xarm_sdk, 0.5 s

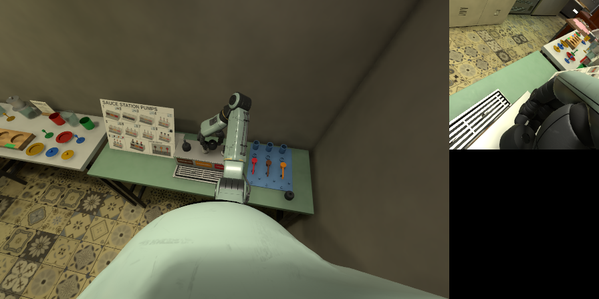R 627 -25 222, 3 -1 -100, 7 100 -1, 40, tips 19 26 149, 31 85 150, 9 85 150, -14 52 68. Base. Head -8 56. Camera 101 -10 945, 55 -8 -83, -14 -99 0
arm.set_servo_cartesian([627.5, -24.9, 222.3, -179.4, 1.6, 176.3])
arm.set_gripper_position(294)
arm.move_thumb(19.5, 26.0, 148.7)
arm.move_index(31.1, 84.7, 150.0)
arm.move_middle(8.6, 85.1, 149.9)
arm.move_ring(-13.6, 51.9, 67.5)
base.move(0.0, 0.0, 0.0)
head.move(-8.1, 56.0)

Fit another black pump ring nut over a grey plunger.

arm.set_servo_cartesian([662.2, 12.1, 221.1, -179.6, 0.3, 186.3])
arm.set_gripper_position(180)
arm.move_thumb(20.4, 38.0, 146.7)
arm.move_index(30.5, 78.7, 148.9)
arm.move_middle(8.3, 78.2, 148.0)
arm.move_ring(-13.6, 52.0, 67.5)
base.move(0.1, 0.0, 0.0)
